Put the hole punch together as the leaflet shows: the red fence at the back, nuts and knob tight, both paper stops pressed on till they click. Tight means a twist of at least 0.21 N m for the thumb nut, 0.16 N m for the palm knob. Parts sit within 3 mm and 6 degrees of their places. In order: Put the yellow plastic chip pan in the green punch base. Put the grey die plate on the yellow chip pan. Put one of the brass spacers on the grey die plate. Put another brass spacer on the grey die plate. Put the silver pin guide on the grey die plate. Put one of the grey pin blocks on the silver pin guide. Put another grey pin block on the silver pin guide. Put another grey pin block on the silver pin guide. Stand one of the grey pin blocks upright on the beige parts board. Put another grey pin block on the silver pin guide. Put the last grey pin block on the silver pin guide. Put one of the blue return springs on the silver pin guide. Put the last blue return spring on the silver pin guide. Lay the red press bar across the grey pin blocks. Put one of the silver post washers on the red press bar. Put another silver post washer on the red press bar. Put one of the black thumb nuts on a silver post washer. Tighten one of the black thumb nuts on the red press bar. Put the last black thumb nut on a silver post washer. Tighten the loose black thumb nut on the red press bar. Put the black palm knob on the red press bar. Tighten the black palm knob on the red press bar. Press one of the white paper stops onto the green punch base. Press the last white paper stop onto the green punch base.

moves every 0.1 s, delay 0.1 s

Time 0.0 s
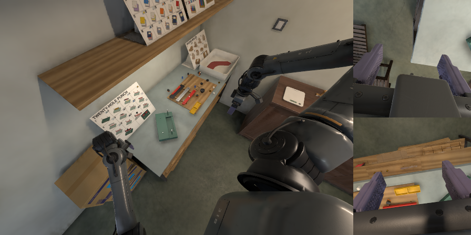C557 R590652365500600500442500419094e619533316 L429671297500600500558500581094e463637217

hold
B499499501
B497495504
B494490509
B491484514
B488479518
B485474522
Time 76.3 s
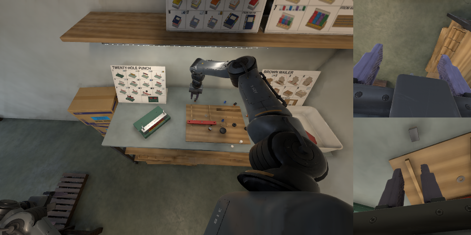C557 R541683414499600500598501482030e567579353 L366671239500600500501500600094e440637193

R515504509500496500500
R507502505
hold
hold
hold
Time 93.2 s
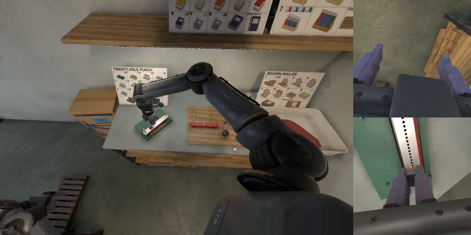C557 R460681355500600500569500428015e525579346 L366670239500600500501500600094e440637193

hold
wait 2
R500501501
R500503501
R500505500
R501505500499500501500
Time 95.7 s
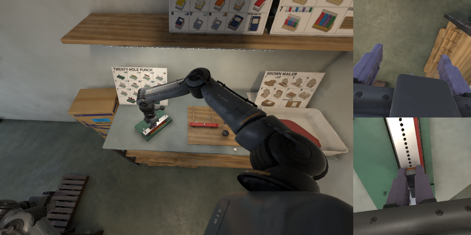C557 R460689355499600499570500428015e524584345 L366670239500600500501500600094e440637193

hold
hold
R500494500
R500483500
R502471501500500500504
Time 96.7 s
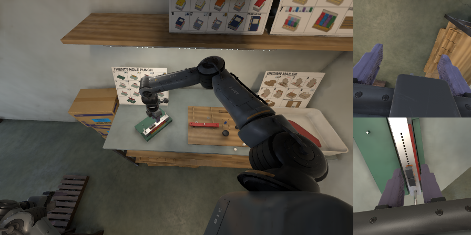C557 R473674359499600500568501427030e544574352 L366671239500600500501500600094e440637193

R560501518
R559502518500502500500
R559504518500502500500
R560505518500502500500
R559505518500502500500
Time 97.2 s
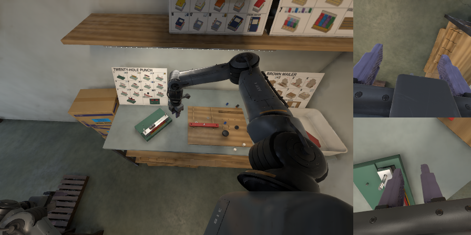C557 R506675369499600499566500425030e574574353 L366671239500600500501500600094e440637193

R559505519500502499500
R559505518500502499500
R559505518
R560505518500502500500
R559505518500502500500
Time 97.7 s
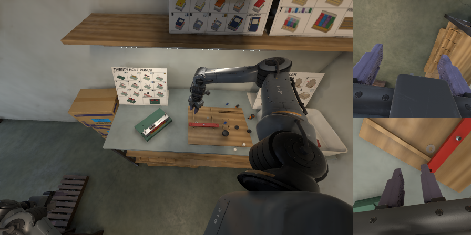C557 R539677378499600499563500423030e598575345 L366671239500600500501500600094e440637193

R559505519500502500500
R559504519500502499500
R559504518500502499500e522501485
R558505518501502500500e519503486
R559505518501502500500e516503488
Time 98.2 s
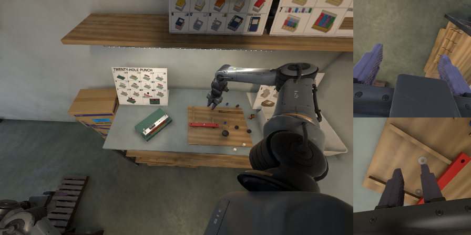C557 R572679388500600499560499420030e612575336 L366671239500600500501500600094e440637193

R559505519500502500500
R559505518500502500500
R559504518501502500500
R559505518501502499500
R558505518500502499500
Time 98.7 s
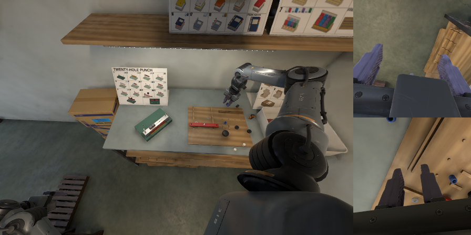C557 R605683398499600500557500418030e613575335 L366671239500600500501500600094e440637193

R552504517
R544503514501501500500
R533503511501501499500
R523502507
R512501504
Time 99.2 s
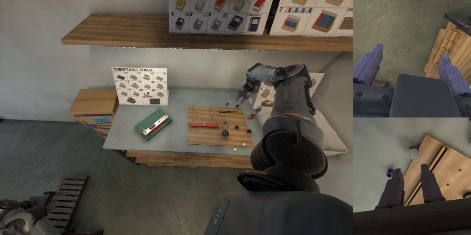C557 R629684405500600500555500417030e605578341 L366671239500600500501500600094e440637193

hold
hold
R500500500
hold
R501505500500501500500
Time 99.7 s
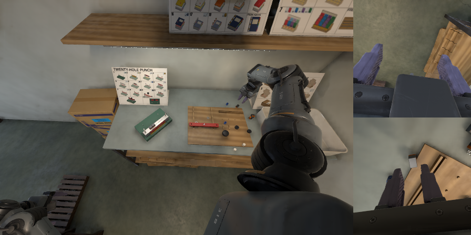C557 R631685406500600500555500417030e605579341 L366671239500600500501500600094e440637193

R500512500
R499520499
R499526500
R500527499
R500523499
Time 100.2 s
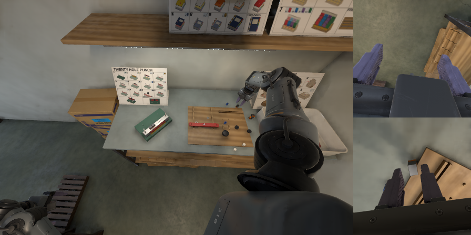C557 R631696406500600499555499416030e600584343 L366671239500600500501500600094e440637193

R500517500
R500512500
R500508500
hold
hold
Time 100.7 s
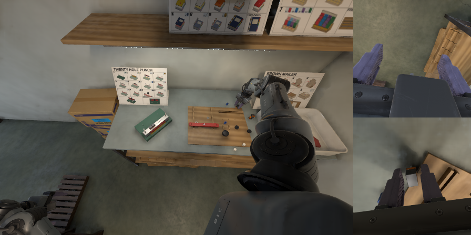C557 R631702405500600500554500416030e599590342 L366671239500600500501500600094e440637193

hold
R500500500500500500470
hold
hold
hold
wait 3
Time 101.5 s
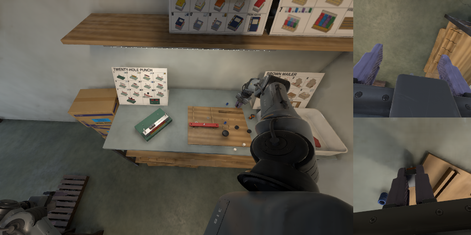C557 R631702406500600500554500416015e599590342 L366671239500600500501500600094e440637193

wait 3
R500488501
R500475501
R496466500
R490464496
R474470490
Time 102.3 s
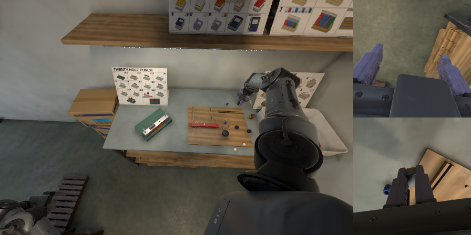C557 R630691406500600501554501416015e605579341 L366671239500600500501500600094e440637193

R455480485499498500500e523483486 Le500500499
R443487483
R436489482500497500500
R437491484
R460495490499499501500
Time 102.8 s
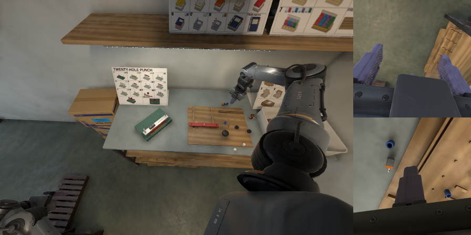C557 R603681398500600501557500418000e614572335 L366671239500600500501500600094e440637193

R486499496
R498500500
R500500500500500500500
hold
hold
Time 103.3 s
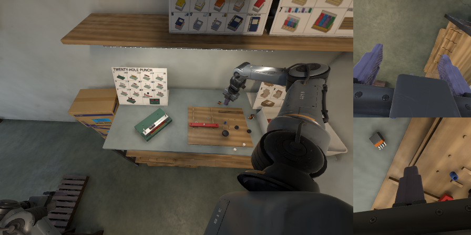C557 R596681396500600500558500418000e614572335 L366671239500600500501500600094e440637193

R500503508500496500534
R500507518500491500500
R500510529500486500500
R500513535500483500500
R499512534500484500500
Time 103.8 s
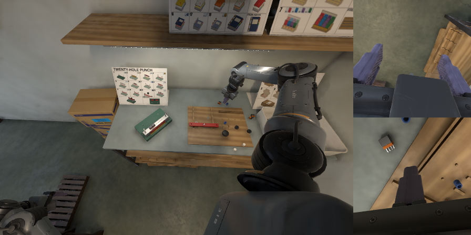C557 R596684405500600500570500429000e602577343 L366671239500600500501500600094e440637193

R500511529500486500500
R501508521501490500500
R500505514501493499500
R501502507
hold
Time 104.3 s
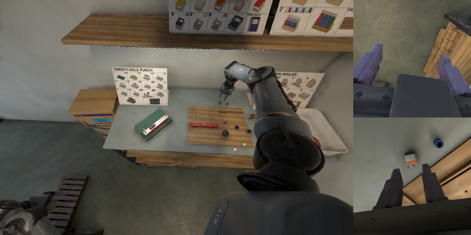C557 R596689417500600500583500444034e586586349 L366671239500600500501500600094e440637193

hold
hold
R500508500
R499517500
R500524499
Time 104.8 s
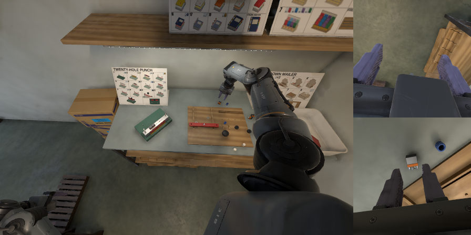C557 R596691417500600500583500444034e584589349 L366671239500600500501500600094e440637193

R500527500
R500525500
R500521501
R501515501
R500510500
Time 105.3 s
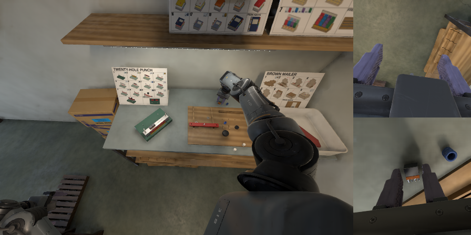C557 R596704417500600500583500444034e576603346 L366671239500600500501500600094e440637193

R500505501
R500501501500500501500
hold
R501500500500500500466
hold
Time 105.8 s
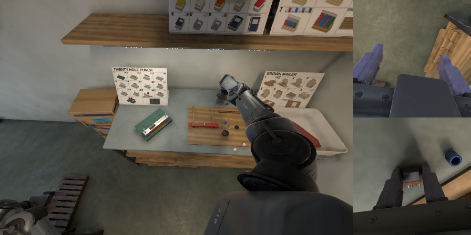C557 R596705417500600500583500444034e576604346 L366671239500600500501500600094e440637193

hold
hold
hold
hold
hold
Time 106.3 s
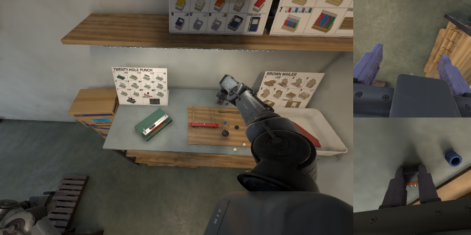C557 R596706417500600500583500444022e576605346 L366671239500600500501500600094e440637193

hold
R500489501
R499477500501501500500e516468509
R495464498500503500500e528453508
R488460492499505500500
R473473481499510500500
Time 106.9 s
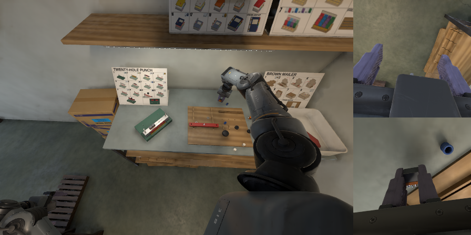C557 R594692416500600501580500441022e587587348 L366671239500600500501500600094e440637193

R459487472499516500500
R451496467500519500500
R449499467500520500500
R450500467500519500500
R452501469499519501500
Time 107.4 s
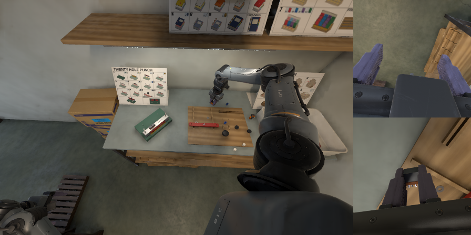C557 R568689400501600501556500417022e598579345 L366671239500600500501500600094e440637193

R462509475499516501500
R473518482500511500500
R485519490500506500500
R494515496
R500509500
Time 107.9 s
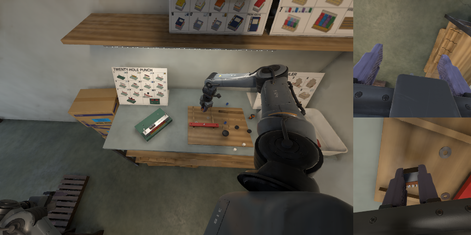C557 R555696391501600500540500408022e594582346 L366671239500600500501500600094e440637193

hold
R500500500
hold
R500500500
R500505500
R501511500
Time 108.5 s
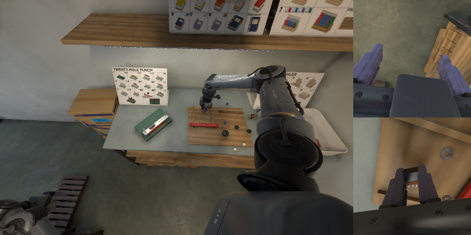C557 R555698391500600500540500408022e593583346 L366671239500600500501500600094e440637193

R501513500501500499500
R500511500
R500508500
R500505501
R500502500
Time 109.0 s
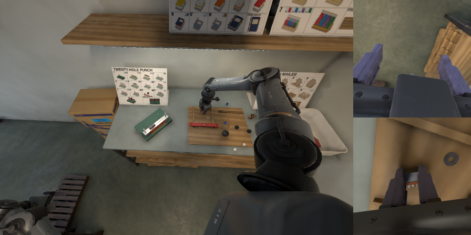C557 R556703391501600501540501408022e591585347 L366671239500600500501500600094e440637193

hold
hold
hold
R500500501500499500515
R500500500500499500511
R500500500
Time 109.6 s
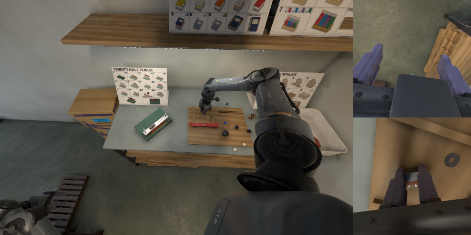C557 R556703391501600501541501409022e591585347 L366671239500600500501500600094e440637193

hold
hold
hold
R500495500
R500485500
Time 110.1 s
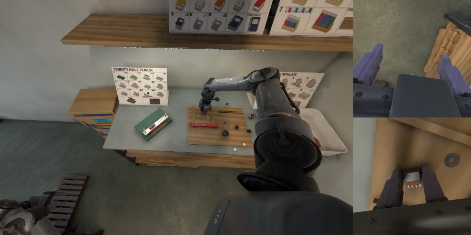C557 R556703391501600501541501409033e591585347 L366671239500600500501500600094e440637193

R501474501499500501500
R503466501498500504500
R505468502496501509500
R509482503493501514500
R510493505491500518500
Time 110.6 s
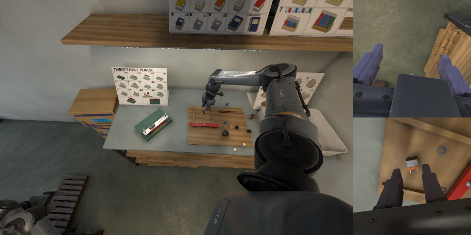C557 R558688392488599495540501408033e600578344 L366671239500600500501500600094e440637193

R510497505491500519500
R510498504492500517500
R508498504494500514500
R506498503496500511500
R505498502497500507500
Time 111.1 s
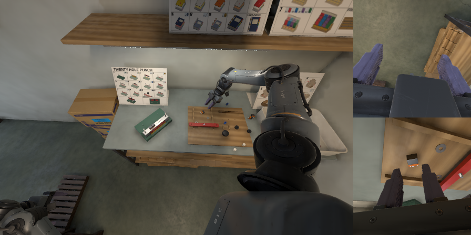C557 R563687394460590483540500408033e601579343 L366671239500600500501500600094e440637193

R503499501498500504500
R501500501499500502500
R500500500
hold
hold
R496507498
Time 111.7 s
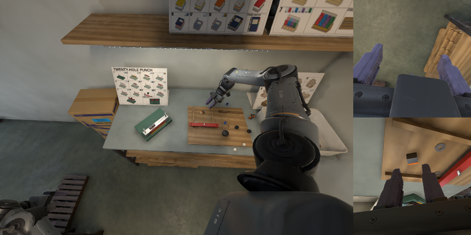C557 R563687395457588481540500408033e601580343 L366671239500600500501500600094e440637193

R493515496500500499500
R489522495
R488524495501500499500
R490522495
R492518496e492506503
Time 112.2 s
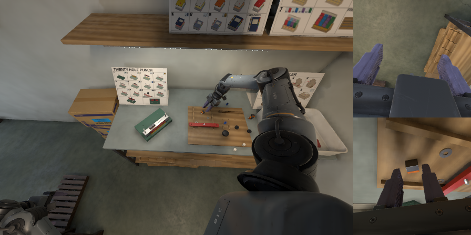C557 R558697392458589482541500409033e597584345 L366671239500600500501500600094e440637193

R494513498
R495508499
hold
R500501500
hold
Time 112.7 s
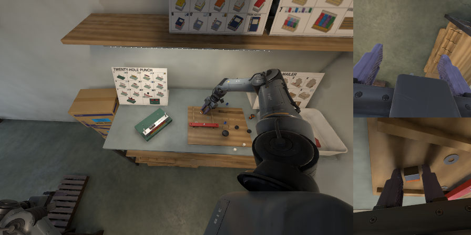C557 R556702392458589482540500409033e594586345 L366671239500600500501500600094e440637193

R500500500500500500467
hold
hold
hold
hold
hold
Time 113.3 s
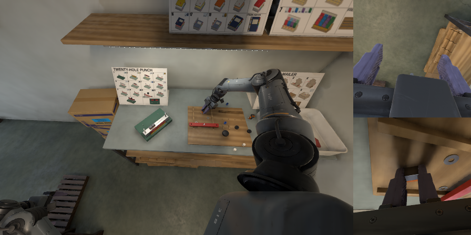C557 R556702392458589482540500409022e594586345 L366671239500600500501500600094e440637193

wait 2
R501492501502500496500
R502483501504500492500
R506474502507499488500
R511471502511497486500
R521478501516492488500
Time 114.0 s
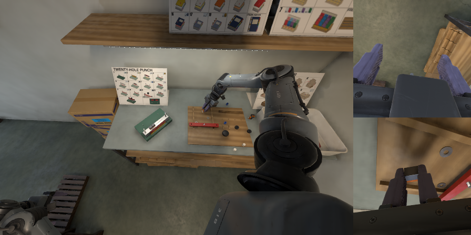C557 R559692392474596492542504409022e602578343 L366671239500600500501500600094e440637193

R530489500520488491500
R535496500522485493500
R535498500522484493500
R535499501522485492500
R535499501522485491500e522488480
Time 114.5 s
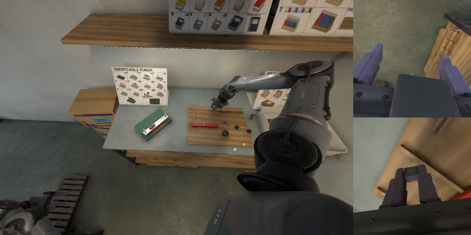C557 R577688393488596526567528431022e617568332 L366671239500600500501500600094e440637193

R536498500522485490500e518489482
R536498500522485489500
R537498500521486487500
R536497500521487486500
R535497500521487485500
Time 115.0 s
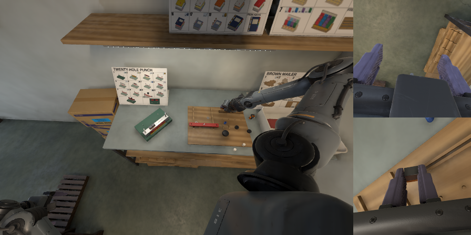C557 R597687392497580560589530465022e623563326 L366671239500600500501500600094e440637193

R535497499521488484500
R535496500520489483500
R534496500519490483500e477522522
R529499499517492485500e475530524
R523504498514495488500e479536517
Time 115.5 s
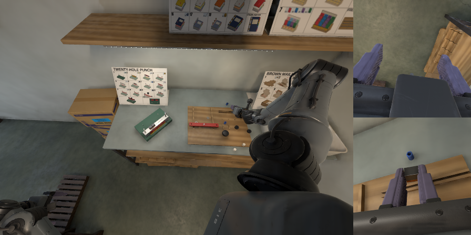C557 R616686392503554584599507491022e615571334 L366671239500600500501500600094e440637193

R514509499509497492500
R505512500
R500509501501500499500
hold
R501500500500500500500
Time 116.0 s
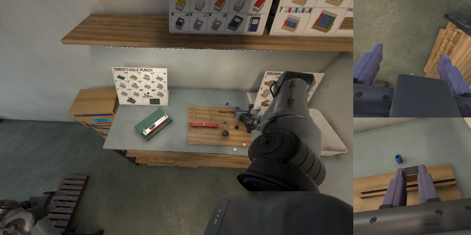C557 R619690391505547588600500494022e610581337 L366671239500600500501500600094e440637193

R500500500
hold
hold
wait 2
R500502500
R501504500
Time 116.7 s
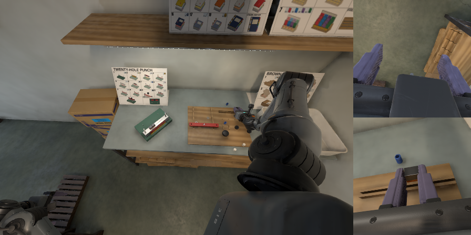C557 R619690391505547588600500494022e610581337 L366671239500600500501500600094e440637193

R501505499
R500505499
R500504500501500500500
R500504500
R500505500e502504498
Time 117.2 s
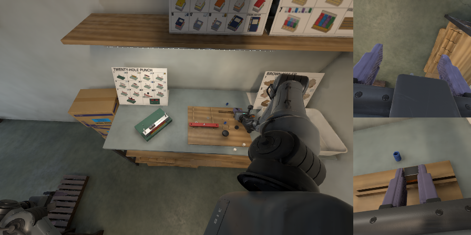C557 R620693391505546589600500495022e609585338 L366671239500600500501500600094e440637193

R500505500e502504498
R502504499
R499504501
R499505501
R500505500
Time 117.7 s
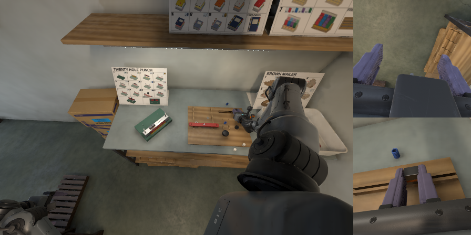C557 R620695391505546589600500495022e609587337 L366671239500600500501500600094e440637193

R500505499
R500504500
R500502500
hold
hold
R500500500500500500514
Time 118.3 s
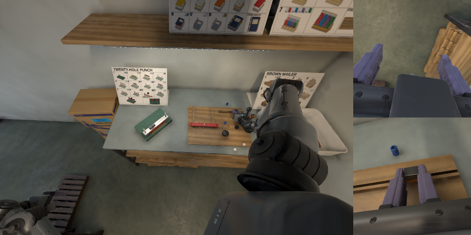C557 R620697391505546589600500495022e608589337 L366671239500600500501500600094e440637193

R500500500500500500511
hold
hold
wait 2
R500499500498500500500
R500497500494500500500
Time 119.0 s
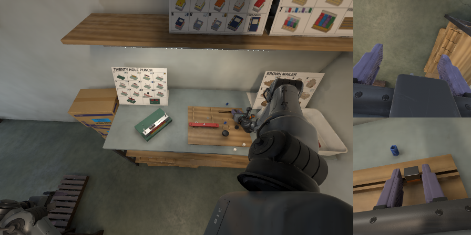C557 R620697391505547588600500495033e608588337 L366671239500600500501500600094e440637193

R500493500489500501500
R500491499484500501500
R500489497481500501500
R500488496479500501500
R500487496478501502500
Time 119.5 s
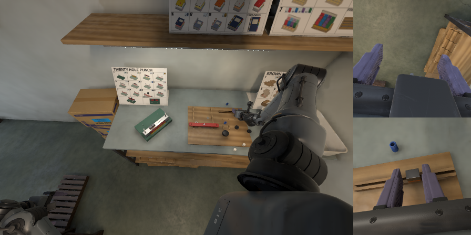C557 R619693390504568573600500494033e614566335 L366671239500600500501500600094e440637193

R500487496478502503500
R500489497481508506500
R501492499484519512500e507485490
R501494502487528515500
R501496502488531515500
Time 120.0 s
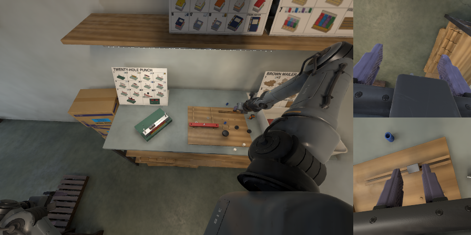C557 R620687389502589545596511473033e617554329 L366671239500600500501500600094e440637193

R500496503488532514497
R500496502488533512500
R501496503489533510500
R501496502489534509500
R500496502488534507500
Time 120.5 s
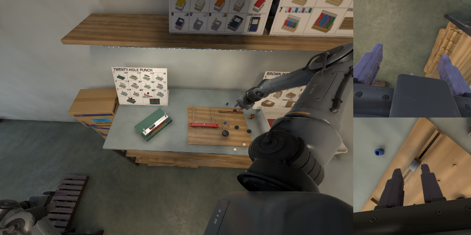C557 R620685390501597523557518420030e618555329 L366671239500600500501500600094e440637193

R500495503488533506500
R501496502490530504500
R501496501491526502500
R500497501493520501500
R500499501495513501500
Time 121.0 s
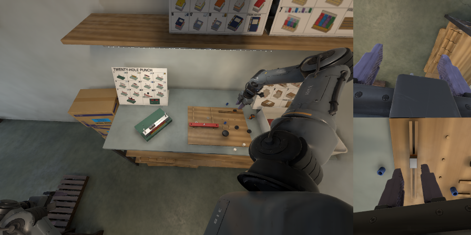C557 R620682391500600504503504400030e616561332 L366671239500600500501500600094e440637193

R500500501497507500500
R500500500499503500500
hold
hold
hold
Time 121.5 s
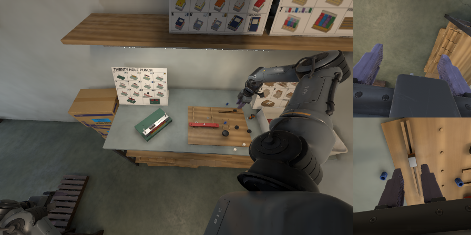C557 R620682391500600500493500400030e615562333 L366671239500600500501500600094e440637193

R500508500501499498500
R499518500502499497500
R498526499502500497500
R499529499501500498500
R500527500
